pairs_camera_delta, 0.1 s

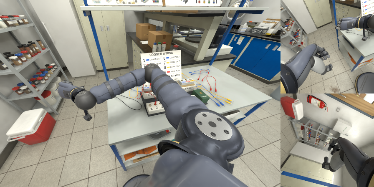R -356 -33 508, -25 -42 87, -97 8 -24, 15, tips 17 26 106, 17 68 108, 6 43 74, -10 40 66, -21 39 59. L -463 141 242, 33 63 70, 28 64 -71, 26, tips 15 -26 124, 21 -67 125, 4 -67 125, -12 -68 122, -28 -70 109. Base. Head -46 42. Camera 570, 0 -74 -67

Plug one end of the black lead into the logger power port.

R: position x=+11 y=-1 z=+17 rotation rx=-4.0 ry=+2.0 rz=+5.2 grip=+1 thumb thumb_x=+0 thumb_y=+0 thumb_z=+0 index index_x=+0 index_y=+0 index_z=+0 middle middle_x=+0 middle_y=+0 middle_z=+0 ring ring_x=+0 ring_y=+0 ring_z=+0 little little_x=+1 little_y=+1 little_z=+0 | L: position x=+0 y=+0 z=+0 thumb thumb_x=+0 thumb_y=-1 thumb_z=+0 index index_x=+0 index_y=+0 index_z=+1 middle middle_x=+0 middle_y=+0 middle_z=+0 ring ring_x=+0 ring_y=+0 ring_z=+0 little little_x=+0 little_y=+0 little_z=+0 | base forward=+0 left=+0 turn_left=+0.0
